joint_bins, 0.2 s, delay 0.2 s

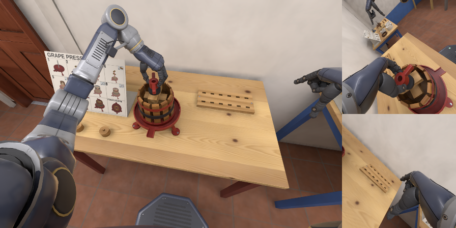R joints 73 63 -47 110 67 -90 4, 472 -336 352, 17 4 -98, 96 21 17, 72, tips 16 -12 123, 16 105 124, 6 44 74, -10 40 66, -21 39 59. L joints 30 69 -46 66 86 -104 -64, 534 156 275, -1 0 -100, 9 100 0, 29, tips 17 -23 124, 24 -68 126, 7 -66 126, -10 -43 56, -22 -41 51. Torso joints 641. Base. Head 10 55. Camera 105 12 692, 56 10 -82, 17 -98 0

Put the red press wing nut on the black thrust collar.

128 128 128 128 128 128 128 191 128 128 128 128 128 128 128 128 128 128 128 128 128 128 128 128 128 128 128 128 128 128 37 128 128 128 128 128 128 128 128 128 128 128 128 128 128 128 128 128 128 128 128 128
